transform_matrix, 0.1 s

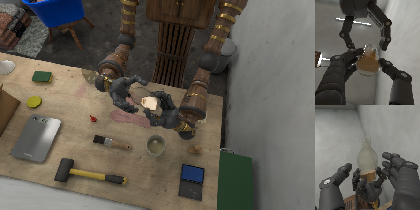R 641 -76 385, 37 75 55, 93 -28 -25, 74, tips 0 -48 145, 23 44 147, 0 44 147, -23 44 147. L 650 -24 362, -8 -69 72, 99 -11 0, 50, tips 0 36 145, 23 -17 146, 0 -32 146, -23 -26 146. Camera 915 25 936, -42 -4 -91, -20 98 4
right matrix: 0.028 0.927 0.373 0.641 -0.601 -0.283 0.748 -0.076 0.799 -0.245 0.549 0.385; gripper: 0.074; thumb: 0.000 -0.048 0.145; index: 0.023 0.044 0.147; middle: 0.000 0.044 0.147; ring: -0.023 0.044 0.147
left matrix: -0.085 0.994 -0.075 0.650 -0.717 -0.114 -0.688 -0.024 -0.692 -0.005 0.722 0.362; gripper: 0.050; thumb: 0.000 0.036 0.145; index: 0.023 -0.017 0.146; middle: 0.000 -0.032 0.146; ring: -0.023 -0.026 0.146

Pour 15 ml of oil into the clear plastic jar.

right matrix: 0.040 0.928 0.371 0.648 -0.613 -0.271 0.742 -0.062 0.789 -0.257 0.557 0.397; gripper: 0.073; thumb: 0.000 -0.049 0.145; index: 0.023 0.042 0.147; middle: 0.000 0.042 0.147; ring: -0.023 0.042 0.147
left matrix: -0.085 0.993 -0.076 0.648 -0.717 -0.114 -0.688 -0.026 -0.692 -0.004 0.722 0.362; gripper: 0.035; thumb: 0.000 0.017 0.140; index: 0.023 -0.009 0.144; middle: 0.000 -0.022 0.144; ring: -0.023 -0.013 0.143
